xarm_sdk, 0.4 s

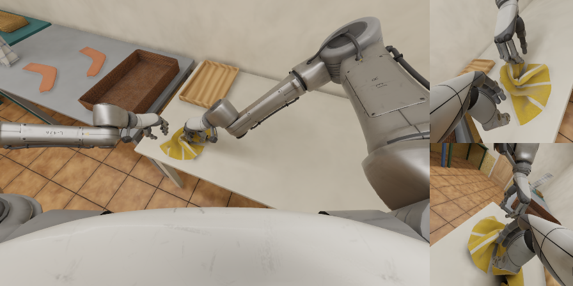R 477 87 80, 0 2 -100, 31 95 2, 30, tips 15 28 134, 25 73 135, 6 74 135, -11 74 132. L 504 256 74, 1 -1 -100, -63 77 -2, 29, tips 15 -28 134, 25 -74 135, 7 -74 135, -11 -75 131. Base. Head 0 60. Camera 122 2 673, 49 0 -87, 0 -100 0
right.set_servo_cartesian([477.3, 87.0, 80.2, 179.0, -0.2, 162.0])
right.set_gripper_position(244)
right.move_thumb(14.8, 27.6, 134.4)
right.move_index(24.7, 73.4, 135.0)
right.move_middle(6.5, 73.7, 135.4)
right.move_ring(-11.2, 73.9, 131.7)
left.set_servo_cartesian([504.2, 256.2, 74.4, -179.0, 0.0, -140.7])
left.set_gripper_position(240)
left.move_thumb(14.9, -28.1, 133.8)
left.move_index(24.7, -73.6, 135.4)
left.move_middle(6.6, -73.7, 135.0)
left.move_ring(-11.2, -74.6, 131.3)
base.move(0.0, 0.0, 0.0)
head.move(0.1, 60.3)

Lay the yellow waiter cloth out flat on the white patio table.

right.set_servo_cartesian([477.3, 88.5, 73.8, 179.0, -0.2, 162.5])
right.move_thumb(14.7, 28.0, 134.5)
right.move_index(24.7, 73.3, 134.9)
right.move_middle(6.5, 73.8, 135.4)
left.set_servo_cartesian([502.6, 255.4, 69.7, -179.0, -0.1, -141.2])
left.set_gripper_position(239)
left.move_thumb(15.2, -27.8, 133.9)
left.move_index(24.7, -73.1, 134.7)
left.move_middle(6.6, -73.6, 135.0)
base.move(0.0, 0.1, 0.0)
head.move(0.0, 60.3)
